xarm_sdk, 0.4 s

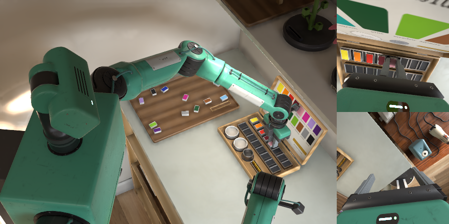R 541 51 237, 0 0 -100, 0 -100 0, 110. L 618 505 35, 0 -1 -100, 54 -84 1, 18. Camera 401 -592 1509, -11 63 -77, 99 12 -4
right.set_servo_cartesian([541.0, 51.0, 237.1, 179.9, 0.1, 0.0])
right.set_gripper_position(850)
left.set_servo_cartesian([618.2, 504.5, 34.6, 179.5, 0.0, 32.4])
left.set_gripper_position(138)

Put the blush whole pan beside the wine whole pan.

right.set_servo_cartesian([540.8, 51.1, 237.2, 179.9, 0.1, 0.0])
left.set_servo_cartesian([618.9, 504.1, 31.4, 179.5, 0.0, 32.4])
left.set_gripper_position(254)
